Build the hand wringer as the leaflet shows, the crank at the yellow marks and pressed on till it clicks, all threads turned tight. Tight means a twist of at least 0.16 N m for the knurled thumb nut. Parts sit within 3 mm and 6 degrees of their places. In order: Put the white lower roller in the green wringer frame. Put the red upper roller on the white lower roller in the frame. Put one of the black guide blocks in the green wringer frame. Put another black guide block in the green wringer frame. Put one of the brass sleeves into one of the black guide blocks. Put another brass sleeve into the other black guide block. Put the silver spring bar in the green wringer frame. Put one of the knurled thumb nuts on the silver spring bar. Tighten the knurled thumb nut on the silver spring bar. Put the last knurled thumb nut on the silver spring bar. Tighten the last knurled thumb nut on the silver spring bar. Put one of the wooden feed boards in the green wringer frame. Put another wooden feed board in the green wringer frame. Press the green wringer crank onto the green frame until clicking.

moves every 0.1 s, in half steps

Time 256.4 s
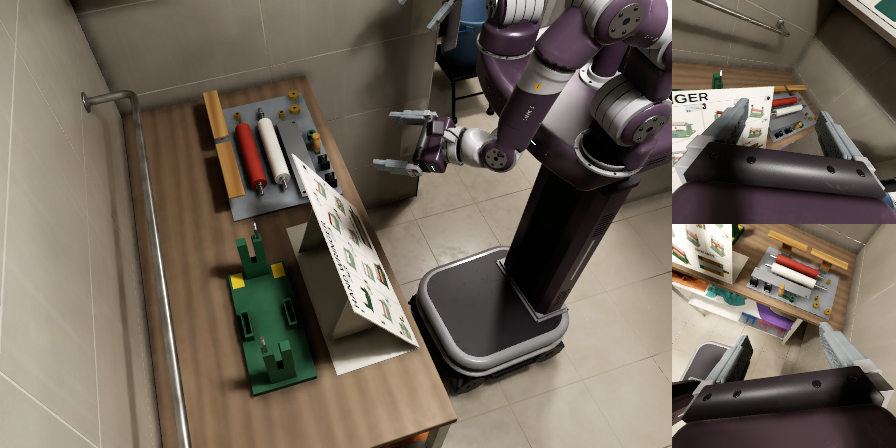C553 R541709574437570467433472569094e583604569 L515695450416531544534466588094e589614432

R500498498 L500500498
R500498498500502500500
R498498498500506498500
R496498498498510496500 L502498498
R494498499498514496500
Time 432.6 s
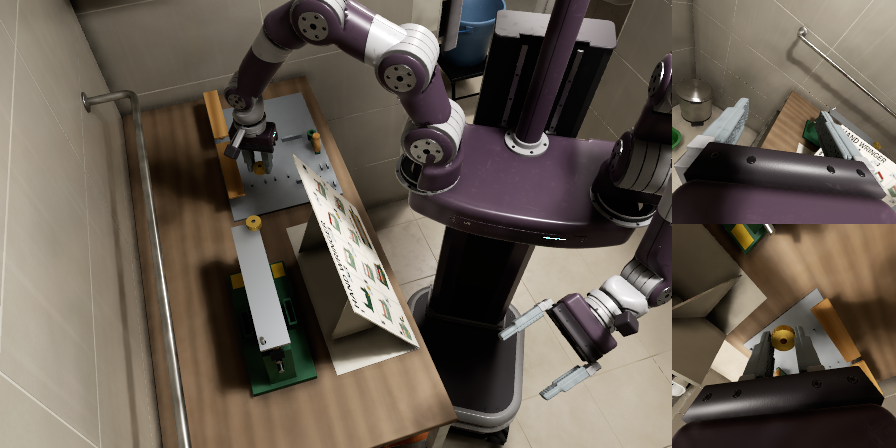C553 R446740472500600501402500519031e490630460 L562707338416531456447466578094e620627392

R512436408
R512452398498502499500
R512466391
R510480389
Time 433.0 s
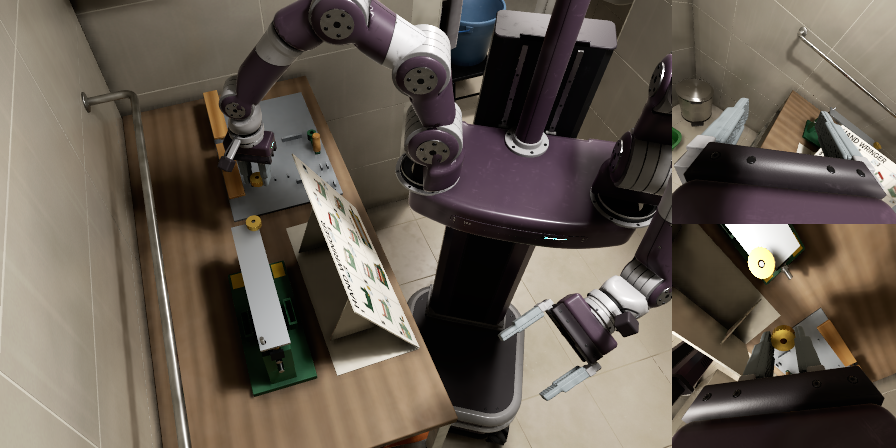C553 R448731455500600501402500520031e497623448 L562707338416531456447466578094e620627392

R513490388498502499500
R513498388
R513502386
R513504386498502501500
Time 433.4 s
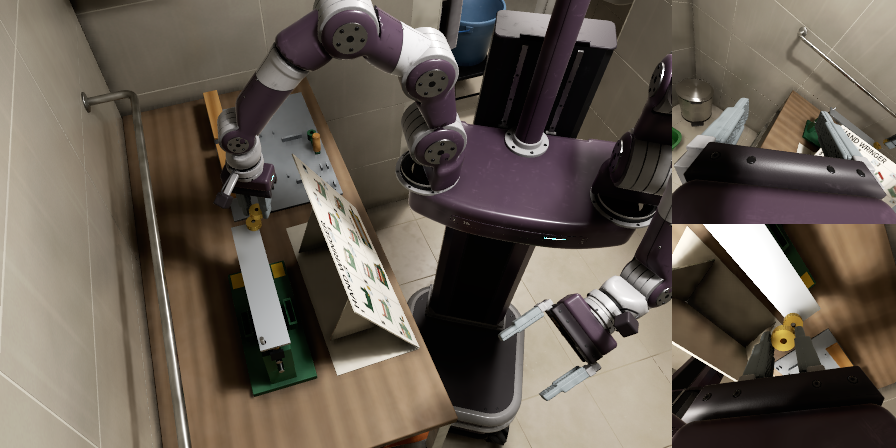C553 R451729428500600501402500521031e498622438 L562707338416532456447466578094e620627392

R513504386
R513504386
R513504386
R513504386498502501500
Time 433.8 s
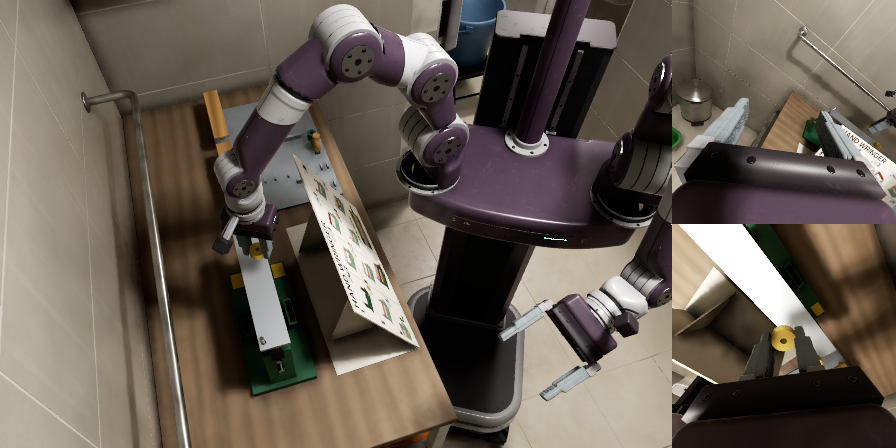C553 R453730404500600501402500521031e498625426 L562707337416532456447466578094e620627392

R513504386
R513504386
R512504390498502501500
R512504400
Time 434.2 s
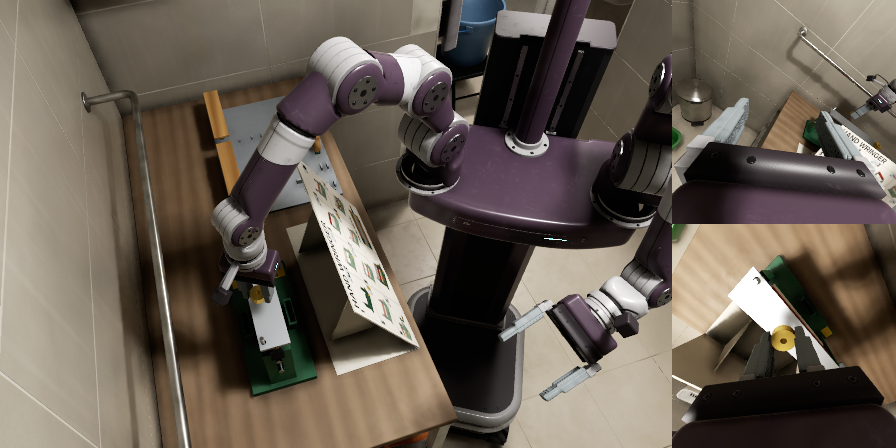C553 R456732383500600501403500522031e497630414 L562707337416532456447466578094e620627392

R512504416
R509504442
R507504467
R504510485
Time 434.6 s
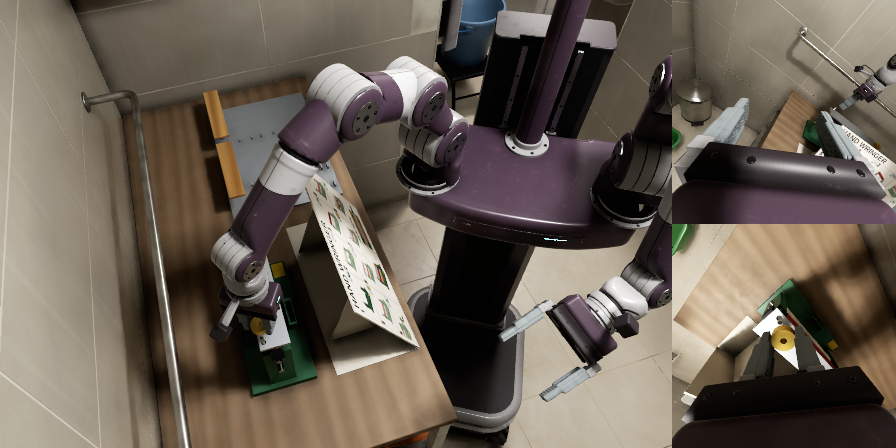C553 R458733367500600500403500523031e497634406 L562707337416532456447466578094e620627392

R502512492
hold
R502500501
hold
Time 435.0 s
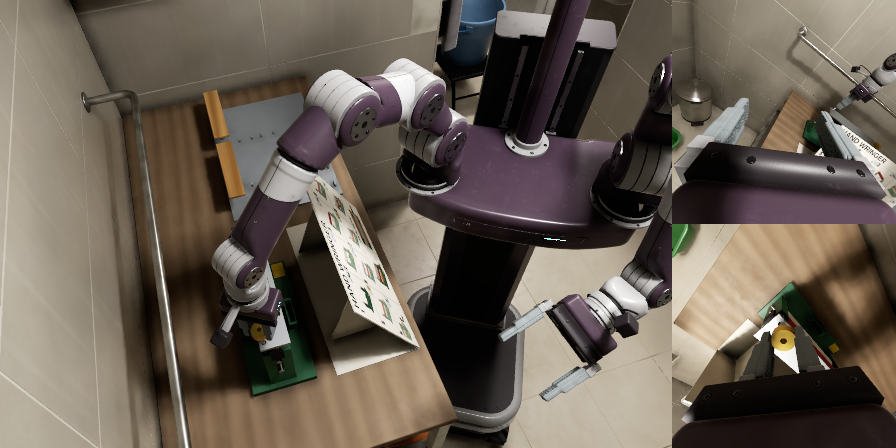C553 R457735366500600500403500523031e496635405 L562707337416532456447466578094e620627392

hold
hold
hold
R503498503
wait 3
R502494499
R502492494498500499500
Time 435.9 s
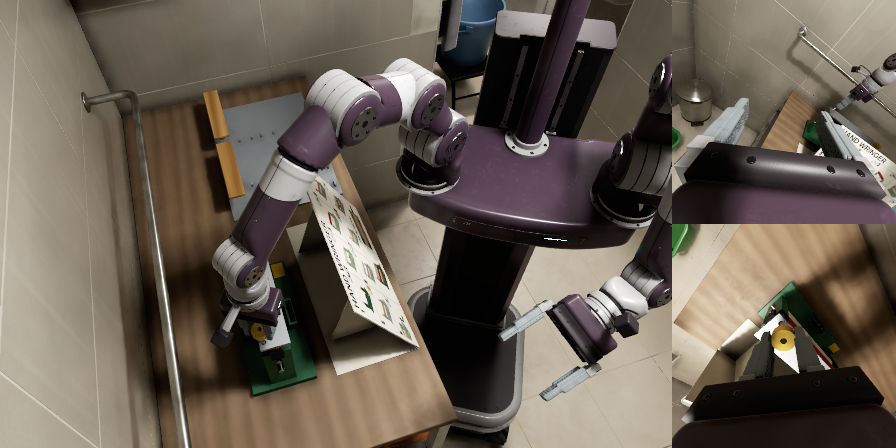C553 R458735366500600499403500523031e496635405 L562707337416532456447466578094e620627392

R502492492
R502492494496500499500
R501494496
R502498501
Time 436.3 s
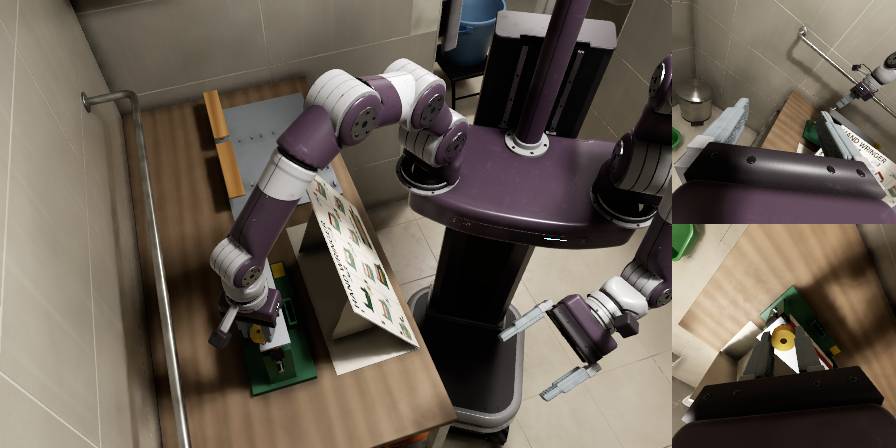C553 R457734365501600498403501523031e496635405 L562707337416532456447466578094e620627392

R502502501
R502506501
R502510501
R503512503
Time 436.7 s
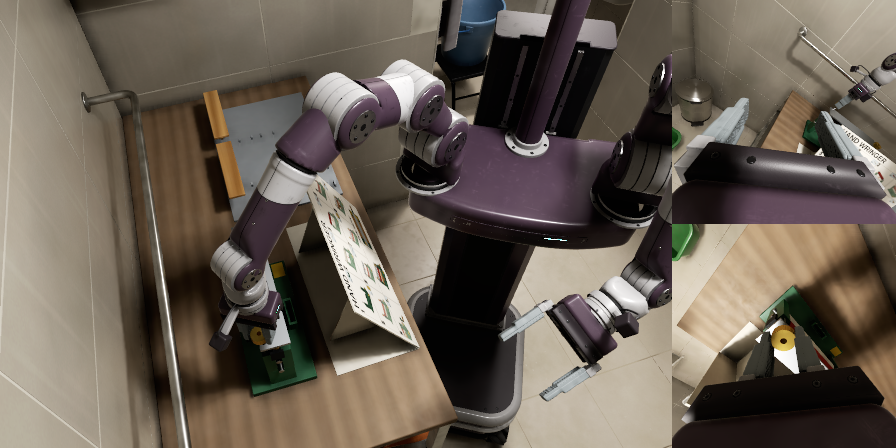C553 R457736364501600498403501523031e496636405 L562707337416532456447466578094e620627392

R503514503
R503516503
R503518503
hold
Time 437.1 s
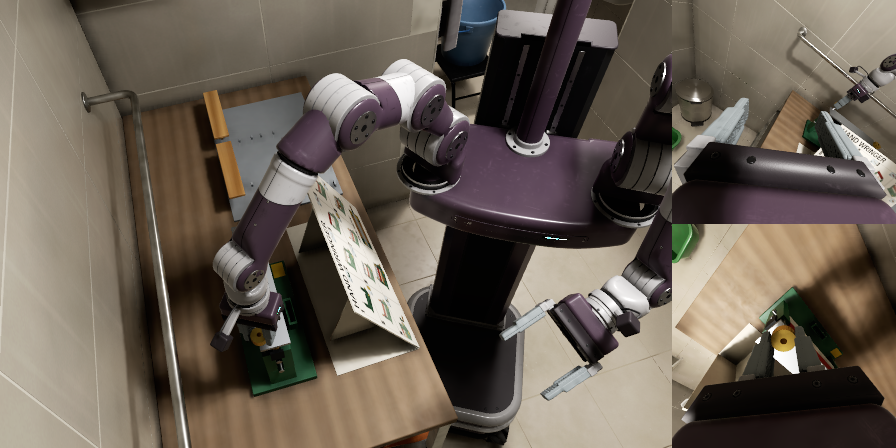C553 R457737364500600497403500523031e495637404 L562707338416531456447466578094e620627392

hold
hold
R503502505
R503492505
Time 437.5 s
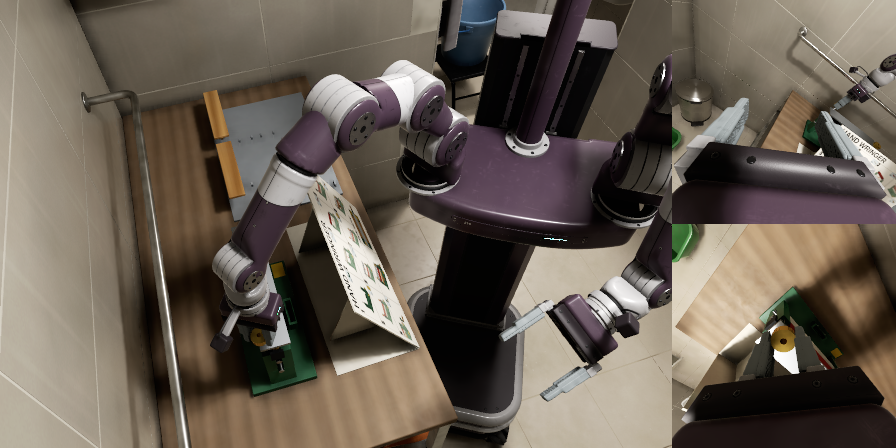C553 R457737364500600497403501523031e495637404 L562707337416531456447466578094e620627392

R503482505
R503474503
R503480503
hold
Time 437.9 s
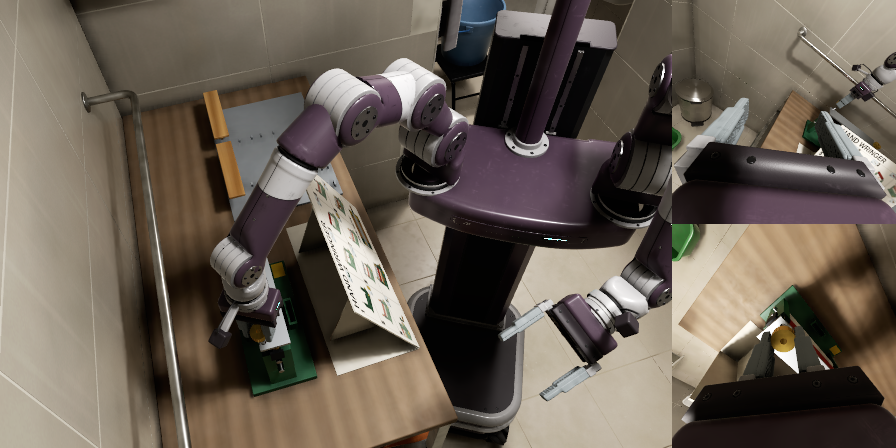C553 R458734365500600497403501523031e496635405 L562707338416531456447466578094e620627392

R502496501
hold
hold
R502498501498500501500
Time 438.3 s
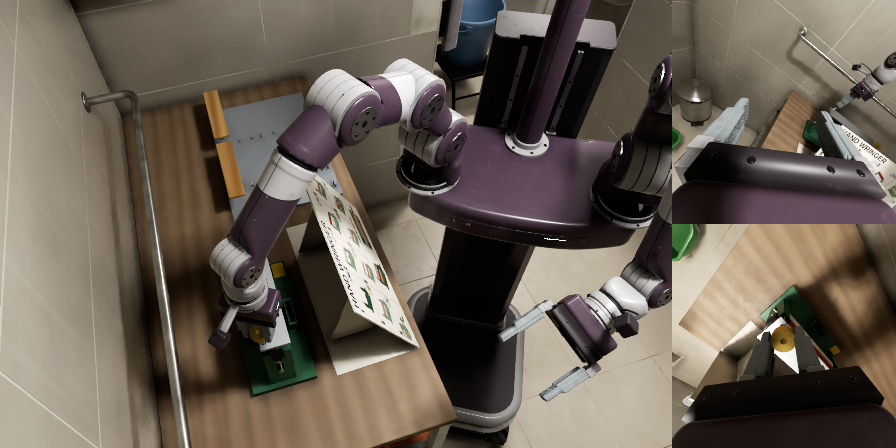C553 R457734364500600497403501523031e496635405 L562707337416532456447466578094e620627392

R502498501495500503500
R502498501493500502500
R502500501
hold
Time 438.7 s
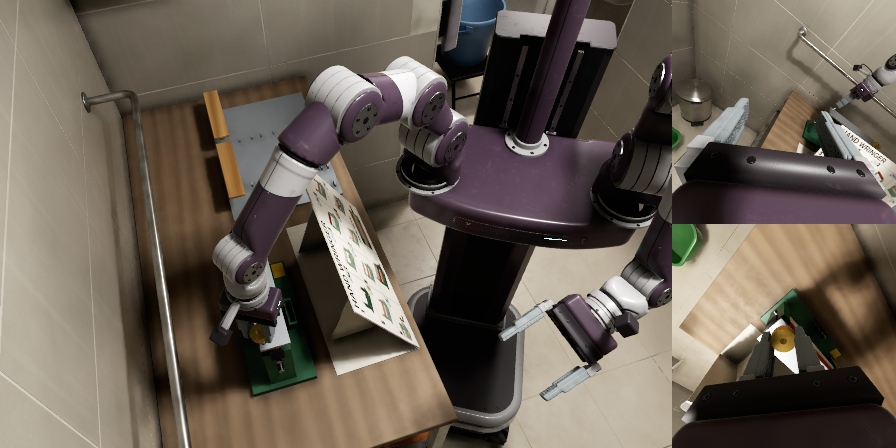C553 R457734364499600494403501523031e497634406 L562707337416531456447466578094e620627392

R502502501
R502504501
R504506501
R504508501498500501500
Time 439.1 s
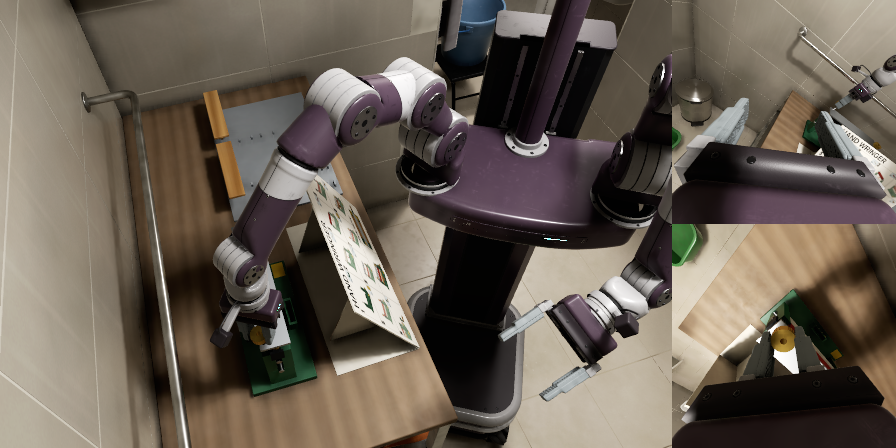C553 R457736364499600494403501523031e496635406 L562707337416532456447466578094e620627392

R501512502
R501514502
R502516501
hold
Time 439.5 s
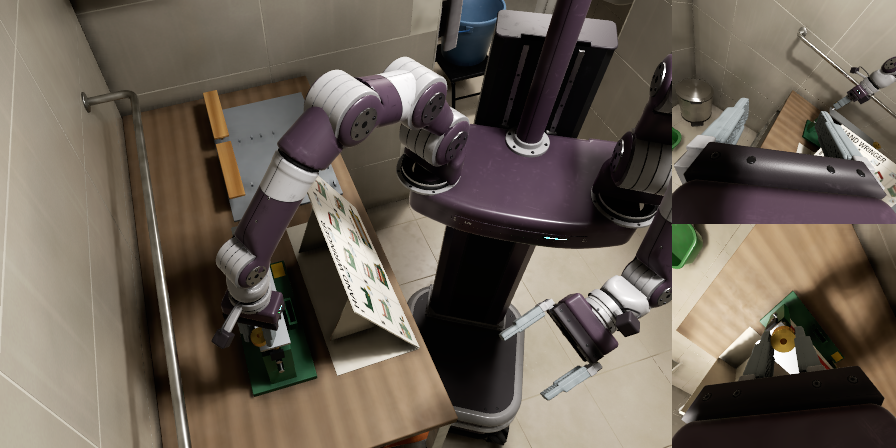C553 R457737364498600493403500523031e496636405 L562707338416531456447466578094e620627392

hold
hold
R503512505
R503510505
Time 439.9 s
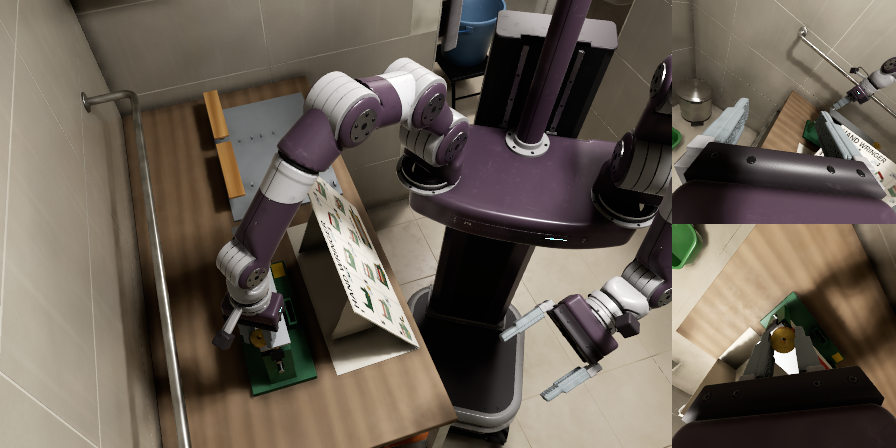C553 R457738364498600493403500523031e496636405 L562707337416531456447466578094e620627392

R503500505
R501486504
R501472502
R503470503
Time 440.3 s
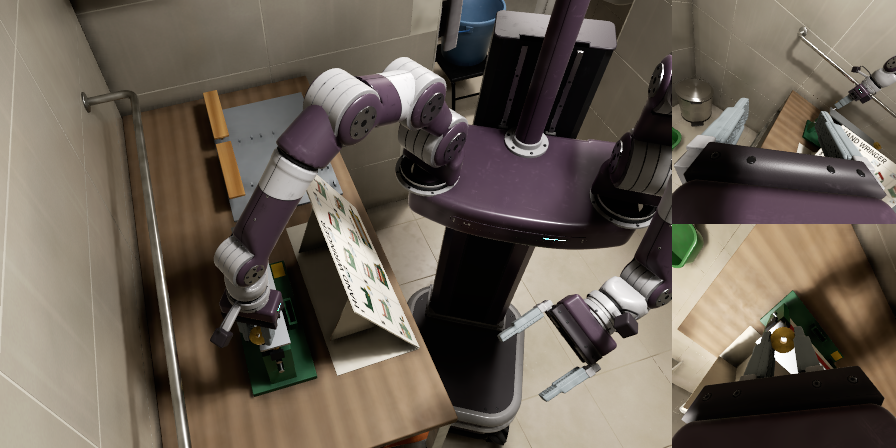C553 R457735364499600493403500523030e496635406 L562707337416532456447466578094e620627392

R503480503
hold
hold
R502498501
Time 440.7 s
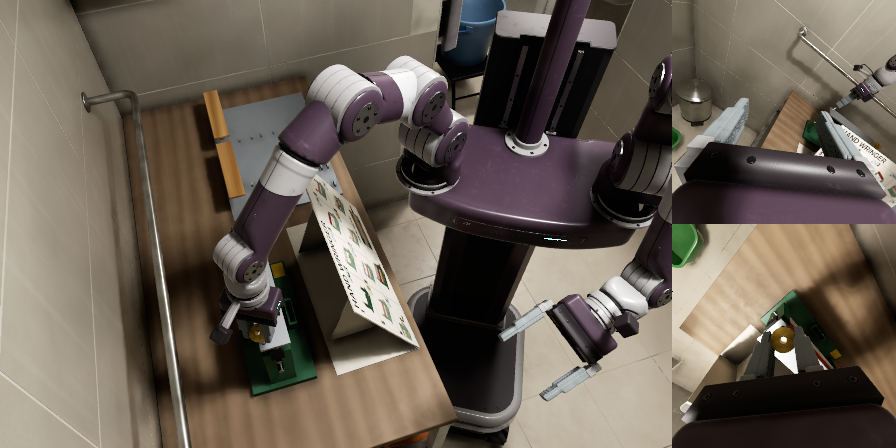C553 R457734364499600493403500523030e497634407 L562707337416532456447466578094e620627392

hold
hold
R504498501494500500500
R504500501487500501500
R506502502479500501500
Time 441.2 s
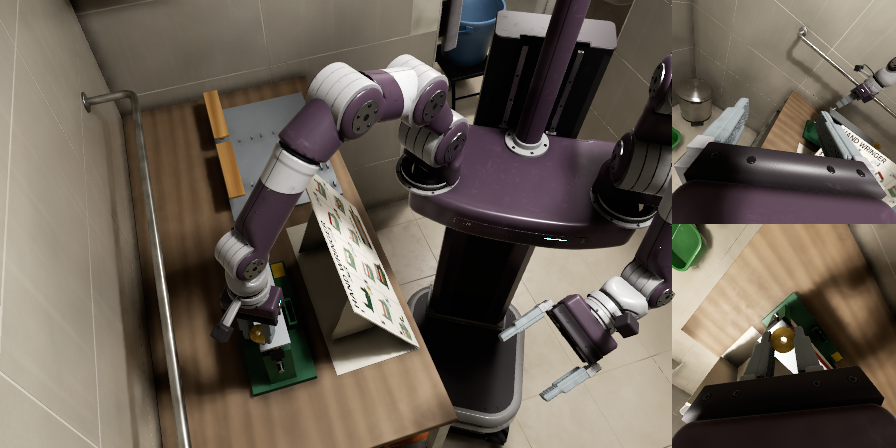C553 R457734364499599489403501523030e497633408 L562707337416532456447466578094e620627392

R508504502473500501500
R506502502475500502500
R503500503483500502500
hold
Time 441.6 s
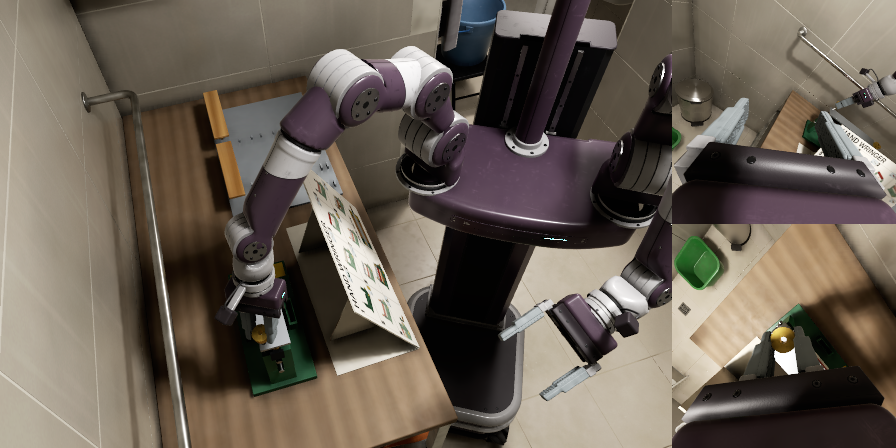C553 R458735364497596474403503523030e497632412 L562707338416531456447466578094e620627392

hold
hold
hold
R503502503498500501500
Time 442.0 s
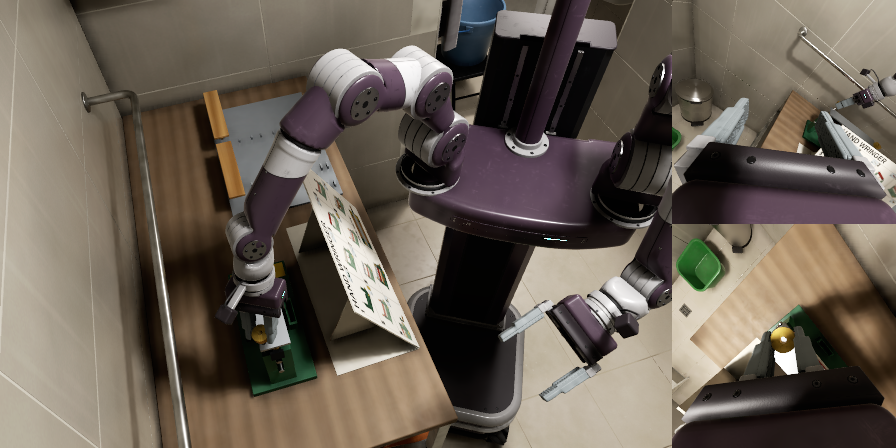C553 R458735364497596473403503523030e497632412 L562707337416532456447466578094e620627392

R503506503497500503500
R501508502
R501506502
R501508502
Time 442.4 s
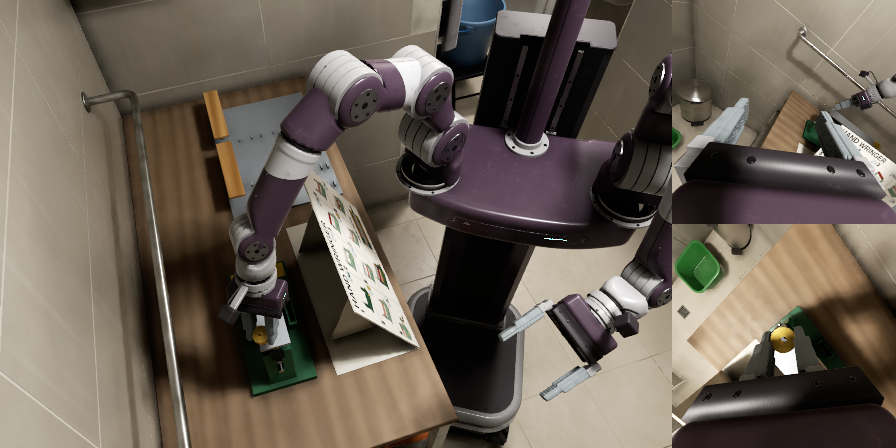C553 R458737365496596472403502523030e497632412 L562707337416532456447466578094e620627392

R504512501
R503520503
R503526503
R501526502
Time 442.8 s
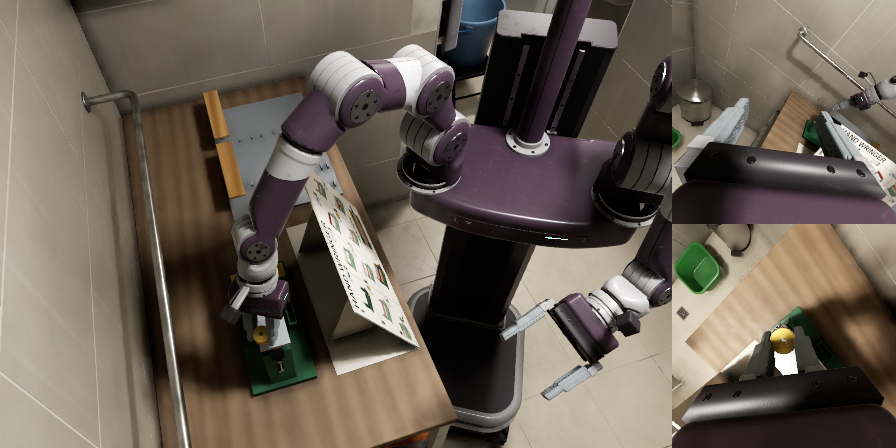C553 R458738365495596471403502523030e497633412 L562707338416531456447466578094e620627392

hold
R502514501
hold
R502514501502500499512
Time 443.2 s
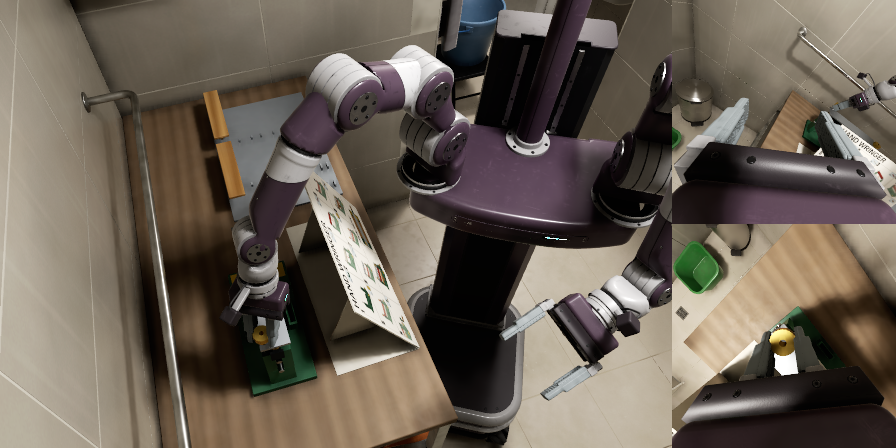C553 R458739365495596471403502523030e496634412 L562707338416531456447466578094e620627392

hold
hold
hold
R499496502500500500500
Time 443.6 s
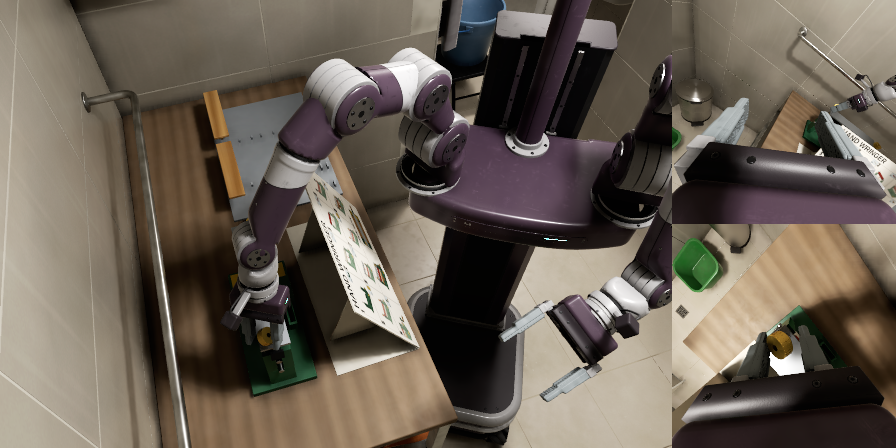C553 R458741364496596472403502523042e496635411 L562707337416531456447466578094e620627392

R499496502504500499500
R499496502509500498500
R499496502517500498500
R497496503525500498500
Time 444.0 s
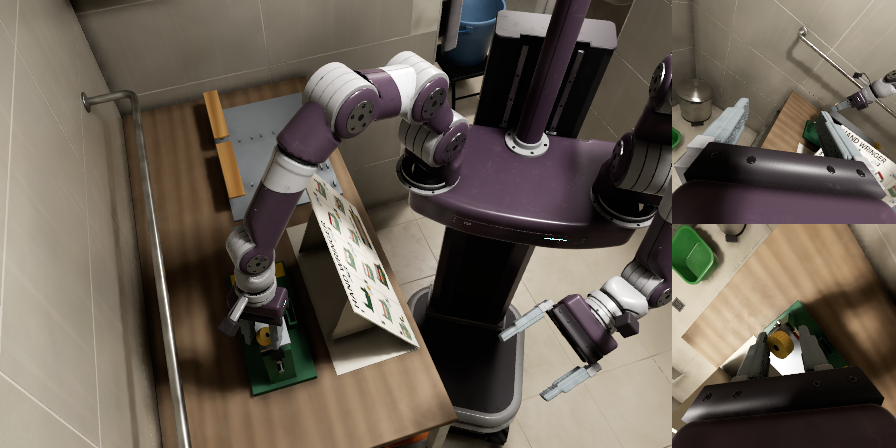C553 R458741365498598481403502523042e495635409 L562707337416531456447466578094e620627392

R497496503529500499500
R495494503527500499500
R496494501521502499500
R495496503515502500500
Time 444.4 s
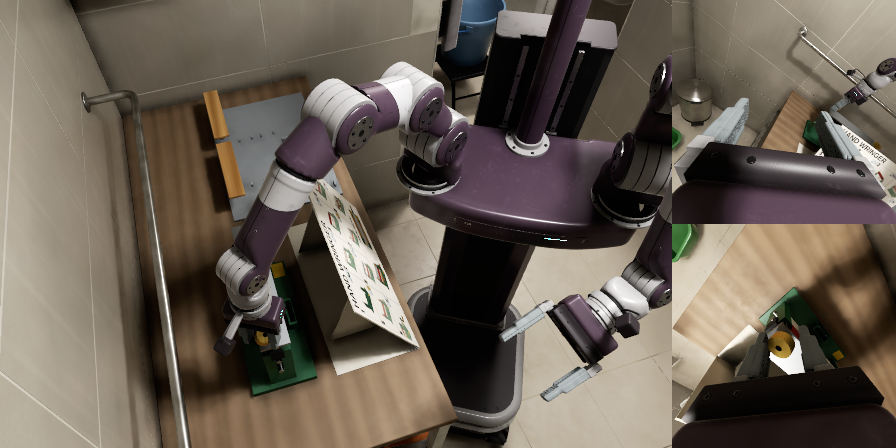C553 R458740364500600498403500523042e495638404 L562707337416531456447466578094e620627392

hold
hold
hold
hold
hold
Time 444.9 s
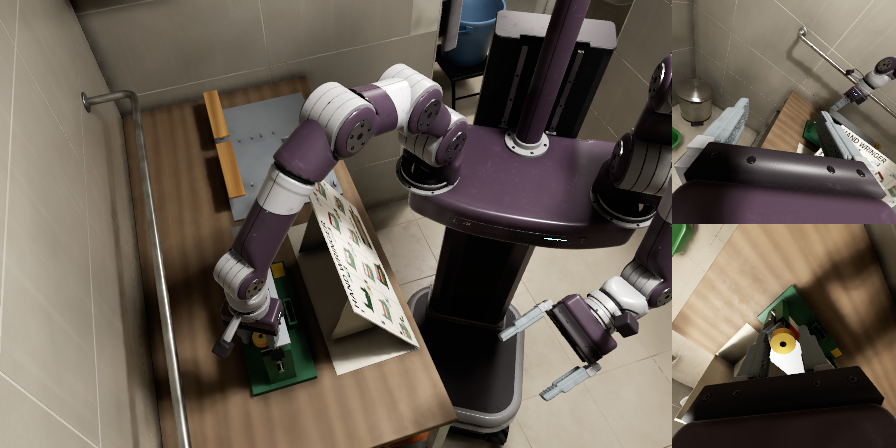C553 R457740365500600500403500523042e494638403 L562707337416531456447466578094e620627392

hold
R504498501
hold
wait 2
R501498502500500500481
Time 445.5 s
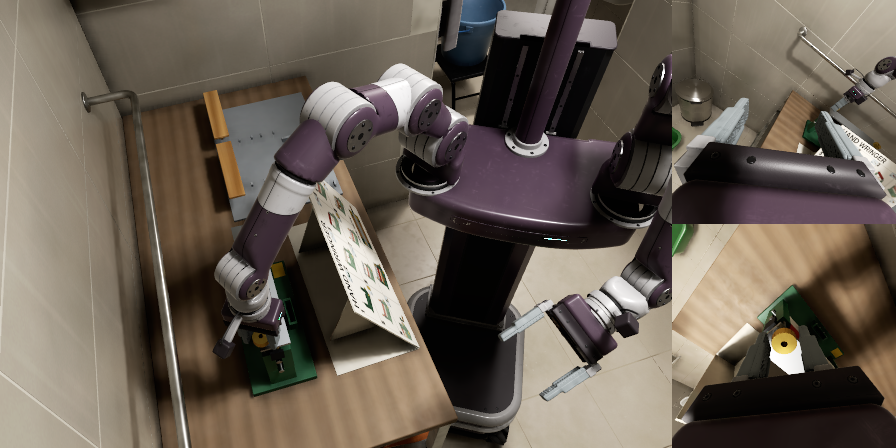C553 R458740365500600500403500523042e495638403 L562707337416531456447466578094e620627392

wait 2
R502498501
R502500501
R502502501
R502504501
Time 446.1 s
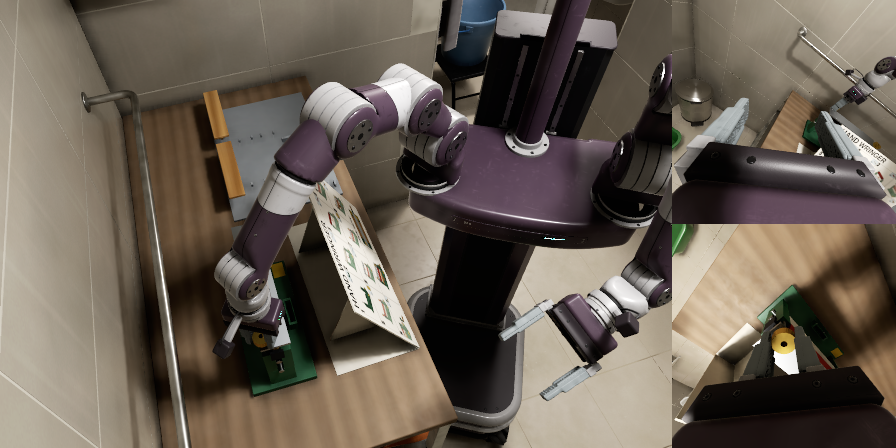C553 R458740365500600500403500523031e494639403 L562707338416531456447466578094e620627392

hold
hold
R502504501500500500510
hold
hold
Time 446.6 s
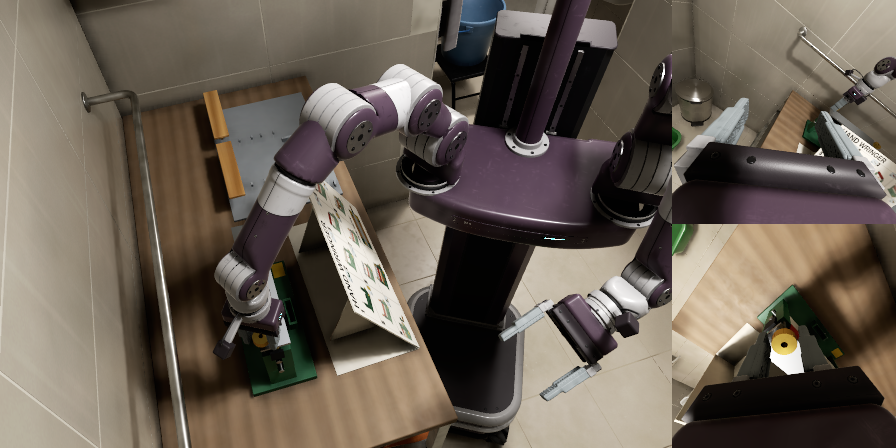C553 R458741364500600500403500523041e494639402 L562707337416531456447466578094e620627392

hold
R503496503500476500500
R503496503500434500500
R503498503501404498500
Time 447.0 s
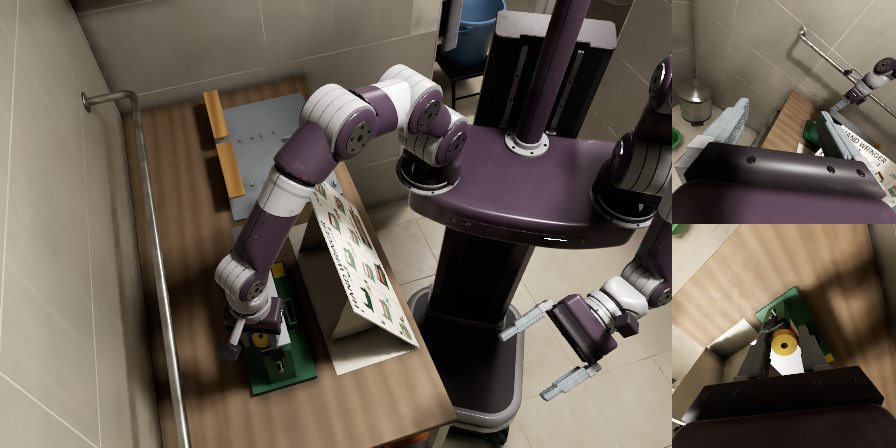C553 R458741364500600500400500502041e494639402 L562707337416531456447466578094e620627392

R501498502501394498500
R502498501501394498500
R502498501499394498500
R501498502499392498500
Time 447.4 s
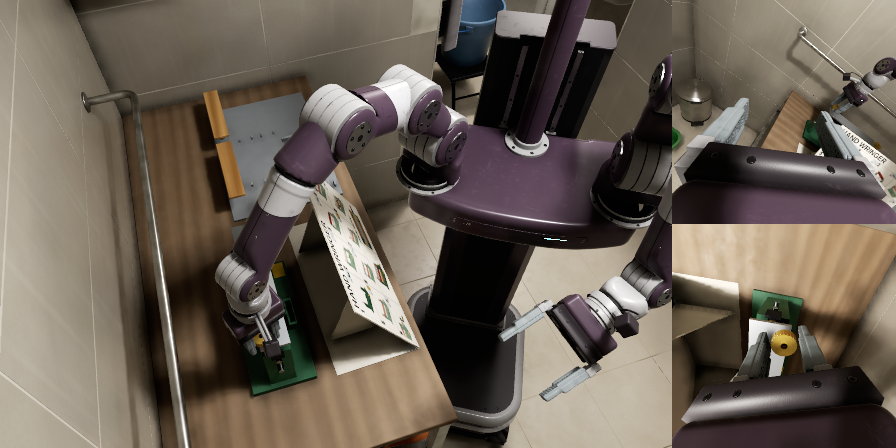C553 R458741364500600500428500431041e494639402 L562707337416532456447466578094e620627392

R501498502501392498500
R504498501501394498500
R502498501501394498500
R501498502501394498500
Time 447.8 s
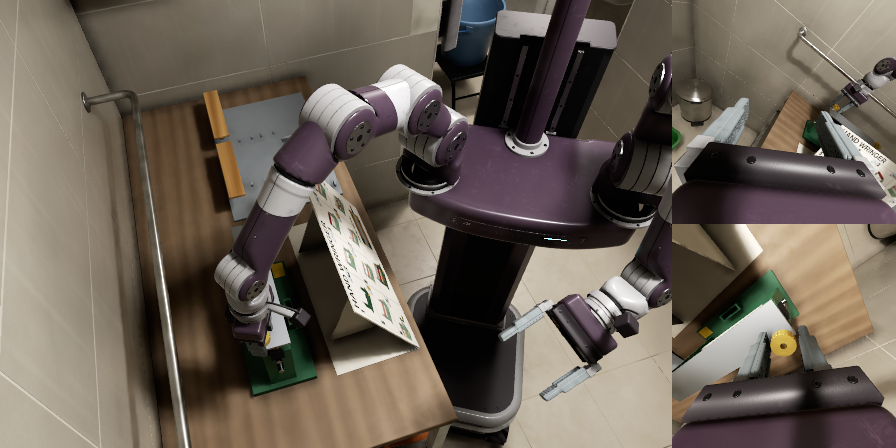C553 R458741364500600500498500400041e494639402 L562707337416531456447466578094e620627392

R501498502501394498500
R503498503501392498500
R502496501501392498500
R502496501501394498500
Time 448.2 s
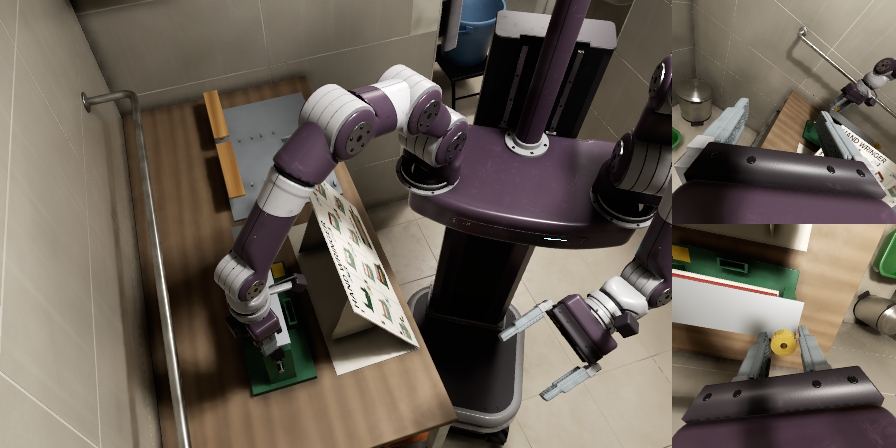C553 R458741365500600500569500428041e494639402 L562707337416531456447466578094e620627392

R502498501501394498500
R503498503501392498500
R503498503499394498500
R501498502499394498500
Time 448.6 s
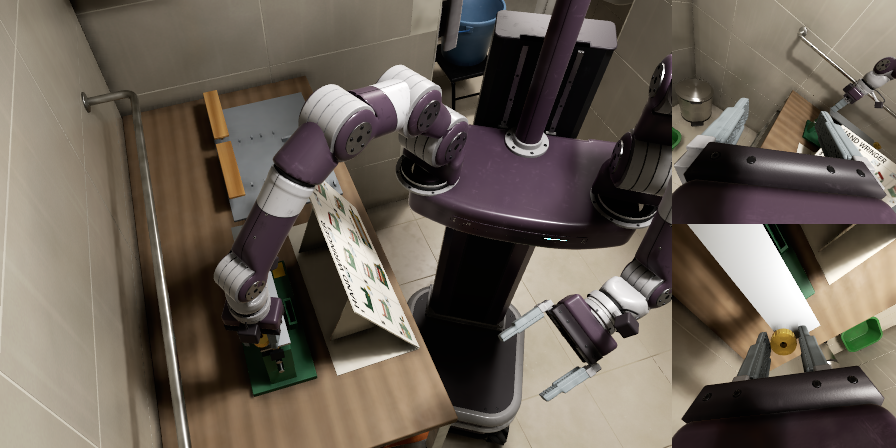C553 R458741365501600500600499498041e494639402 L562707337416532456447466578094e620627392

R501498502500394500500
R502498501500392500500
R502498501501394498500
R502496501501394498500
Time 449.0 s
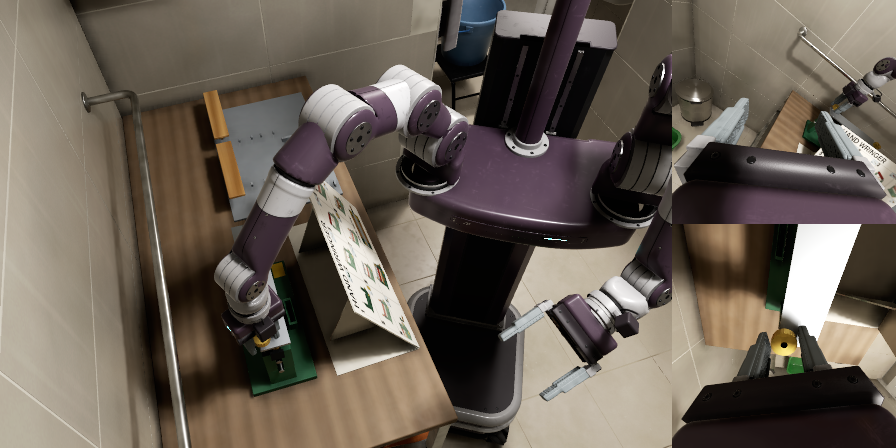C553 R458741364500600500572499569041e494639402 L562707337416531456447466578094e620627392

R501498502501394498500
R503498503499392498500
R503498503499392498500
R501496502500394500500
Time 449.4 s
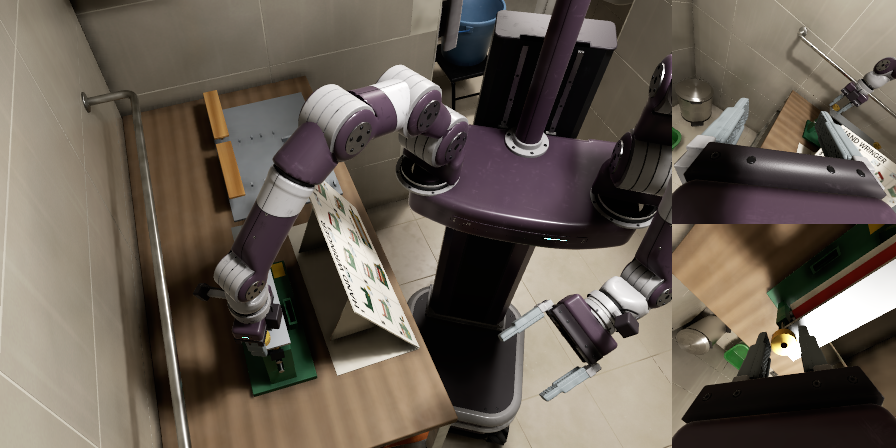C553 R458741365501600500502500600041e494639402 L562707337416531456447466578094e620627392

R502498501500394500500
R502498501500416500500
R502498501498458499500
hold
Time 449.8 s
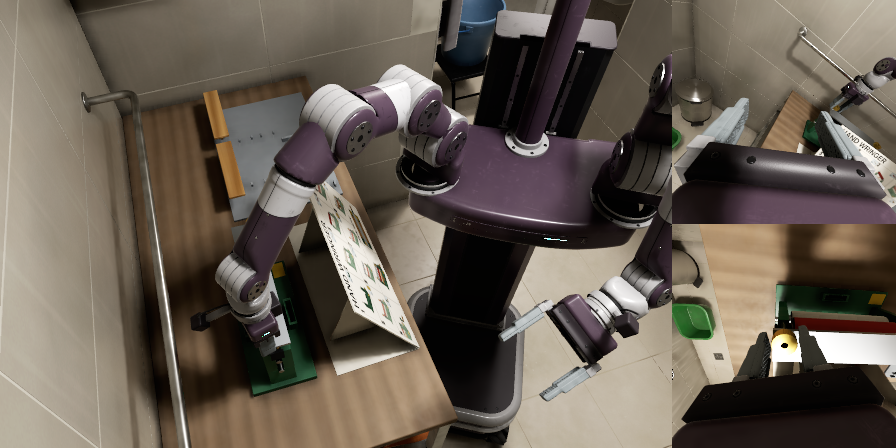C553 R458741364500600500447500585041e494639402 L562707337416532456447466578094e620627392

hold
hold
R501498502500500500481
hold
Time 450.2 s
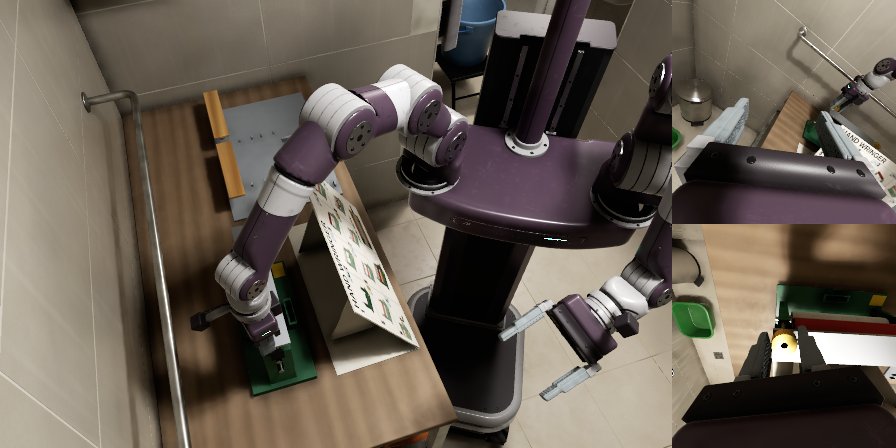C553 R457741365500600500447500585031e494639403 L562707337416531456447466578094e620627392

hold
hold
R504498501502524501500
R504498501502564501500
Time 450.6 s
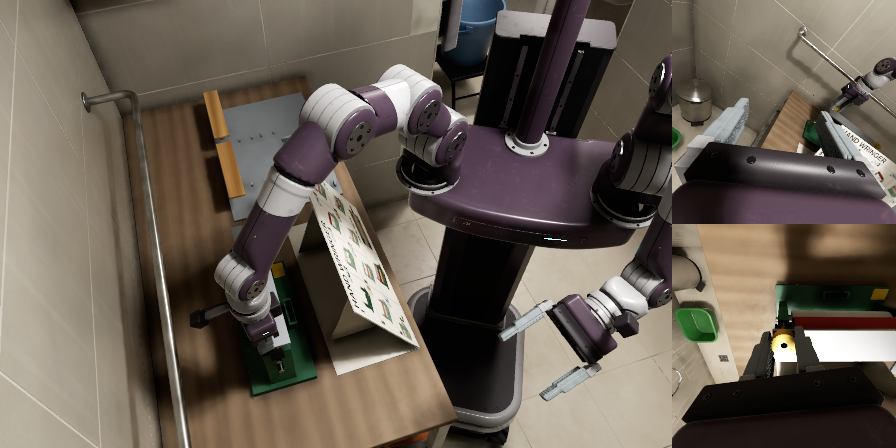C553 R457741365500600500458500591031e494639403 L562707337416532456447466578094e620627392

R504498501499594502500
R502498501501604502500
R502498501501604502500
R502496501501604502500
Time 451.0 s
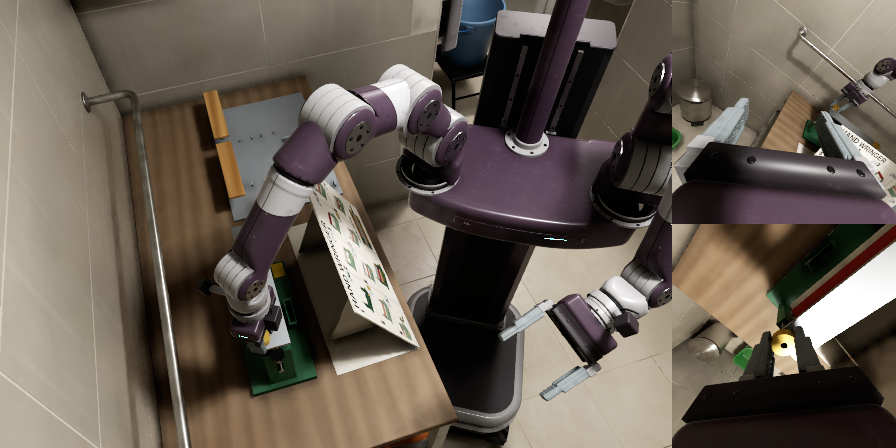C553 R457741365500600500532500595031e494639403 L562707338416531456447466578094e620627392

R502496501501604502500
R504496501501604502500
R502496501501606502500
R502496501499604502500
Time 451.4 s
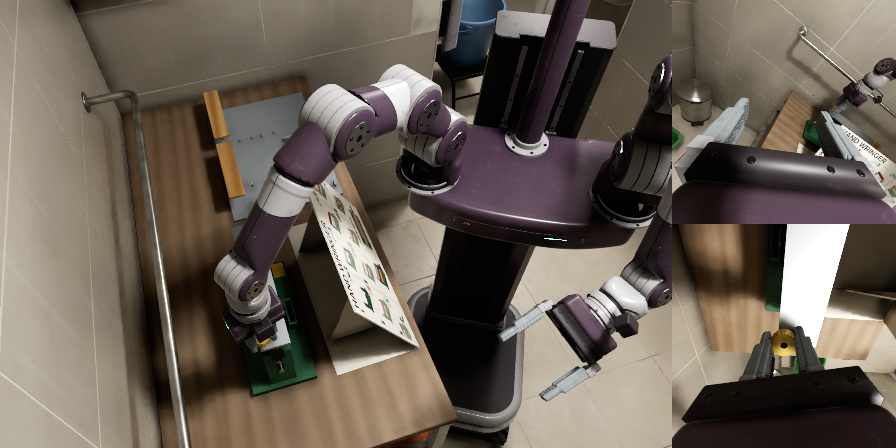C553 R458741365500600500589500546031e494639402 L562707337416532456447466578094e620627392

R502496501499604502500
R502496501499606502500
R502496501499606502500
R502496501499604504500
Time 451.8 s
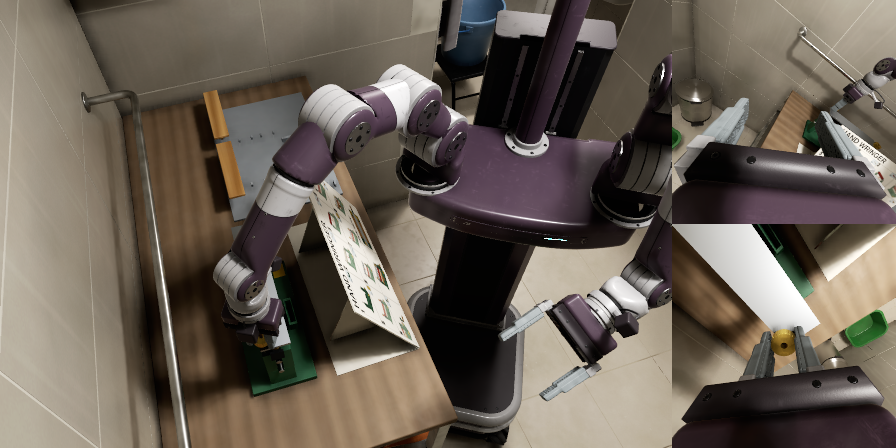C553 R458741365501600500596499472031e494639403 L562707337416532456447466578094e620627392

R502496501501604504500
R502496501501606504500
R502496501499604504500
R502496501499604504500
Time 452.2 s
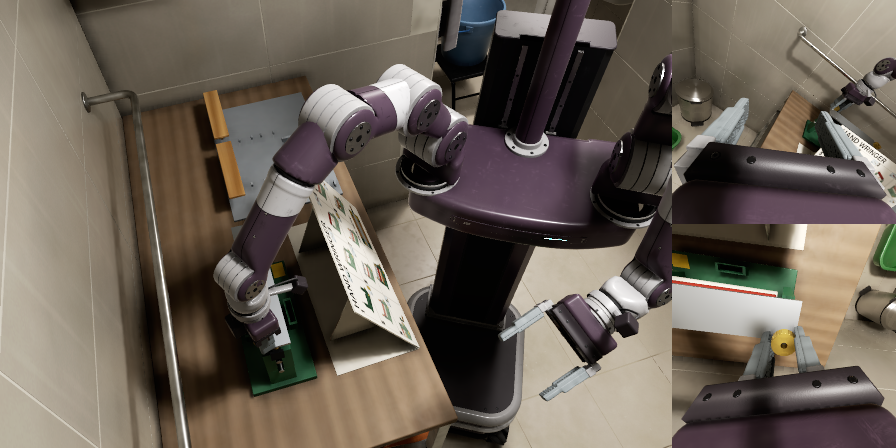C553 R458741365501600500550499413031e494639403 L562707337416532456447466578094e620627392

R502496501499604504500
R502496501501606502500
R502496501501606502500
R502496501501604502500
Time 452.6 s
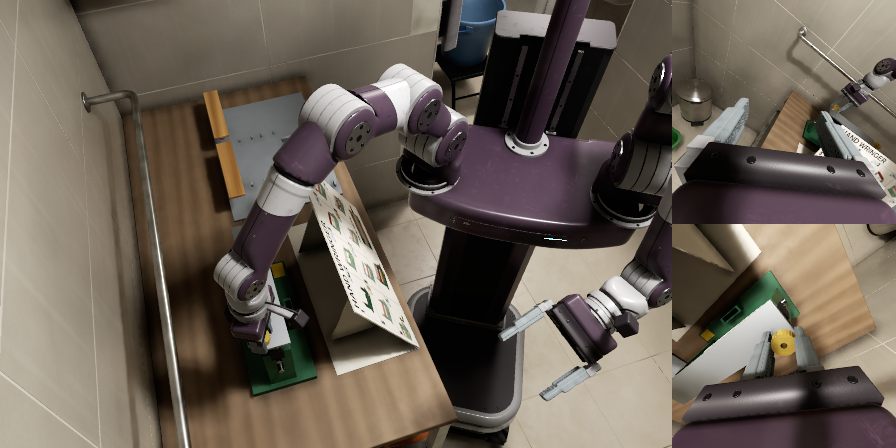C553 R458742365501600499475500403030e494639403 L562707337416531456447466578094e620627392

R502496501501604502500
R502496501501606502500
R502496501501604502500
R502496501501604502500
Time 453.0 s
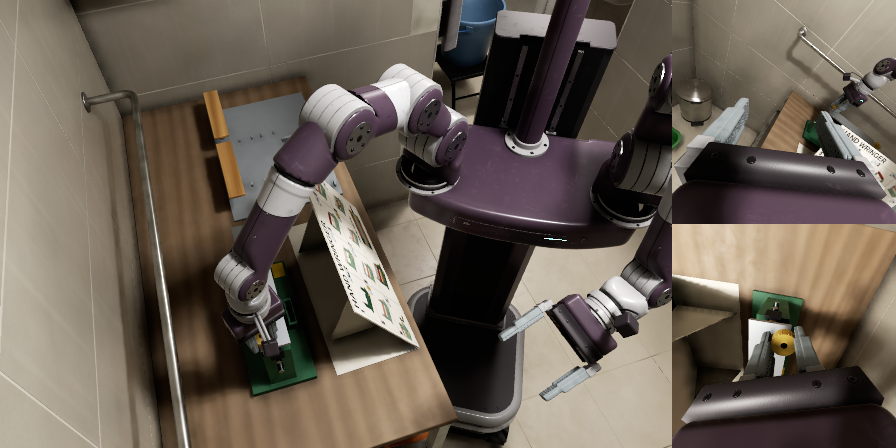C553 R458742365500600500415500447030e494639403 L562707337416532456447466578094e620627392

R502496501501604502500
R502496501499604502500
R502496501499604504500
R502496501499604504500
